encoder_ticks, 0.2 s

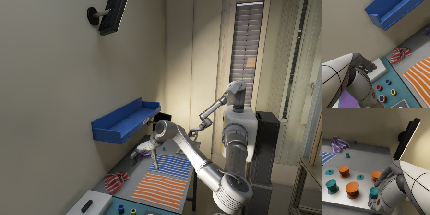R joints -18 101 -20 123 -158 10 -77, 402 -409 45, 13 45 -88, 98 -17 5, 21, tips 14 25 134, 17 77 135, 7 48 73, -11 44 65. L joints -1 85 22 133 77 -81 41, 489 464 315, 0 0 -100, -100 0 0, 104, tips 9 10 133, 25 -112 135, 7 -113 135, -11 -113 131. Torso joints 753. Base. Camera 159 1179 831, 31 -91 -28, -95 -32 -1
1841,3202,1824,3452,245,2158,1175,21,14,25,134,17,77,135,7,48,73,-11,44,65,2040,3018,2301,3557,2922,1124,2515,104,9,10,133,25,-112,135,7,-113,135,-11,-113,131,753,0,0,2048

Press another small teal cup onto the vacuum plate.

1835,3203,1829,3452,243,2157,1177,24,13,23,134,16,78,135,7,47,79,-11,44,70,2040,3018,2301,3557,2922,1124,2515,104,9,10,133,25,-112,135,7,-113,135,-11,-113,131,753,0,0,2048
